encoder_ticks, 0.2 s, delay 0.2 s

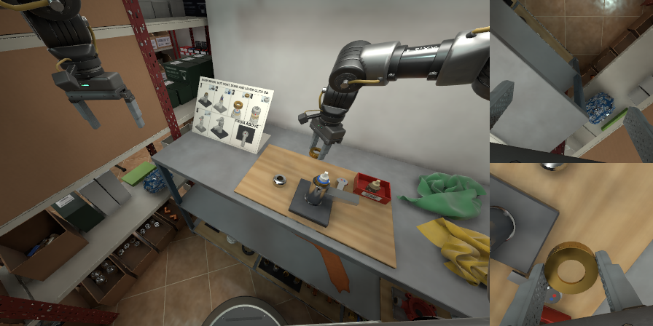R joints 122 28 -127 90 -69 27 -132, 577 -281 159, 1 0 -100, 98 19 1, 48. L joints 139 29 -129 85 -84 42 134, 542 327 309, 0 0 -100, 0 100 0, 110. Torso joints 722. Base. Camera 133 -3 541, 72 -3 -70, -4 -100 0
3436,2361,605,3075,1265,2359,545,48,3627,2373,575,3013,1096,2528,3568,110,722,0,0,2048

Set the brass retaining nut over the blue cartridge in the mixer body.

3573,2412,614,3295,1270,2401,306,36,3627,2372,575,3013,1096,2528,3569,110,722,0,0,2048
